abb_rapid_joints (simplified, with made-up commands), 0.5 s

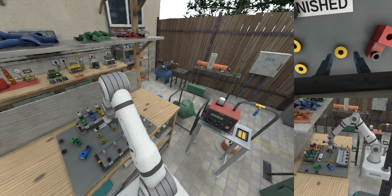R joints 0 37 105 0 37 -9, 589 -2 54, 1 0 -100, 16 -99 0, 50. Torso joints 540. Base. Camera -5 98 728, 65 -49 -58, -60 -80 0
MoveAbsJ [0.2,37.0,105.3,-0.2,37.4,-9.4], v10, fine, tool0;
g_MoveTo 49.7;
Set_torso [539.8];
Set_base [0.0,0.0,0.0];

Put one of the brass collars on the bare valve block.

MoveAbsJ [-0.5,39.8,105.2,-0.2,34.6,-8.8], v60, fine, tool0;
Set_base [0.2,0.0,0.0];
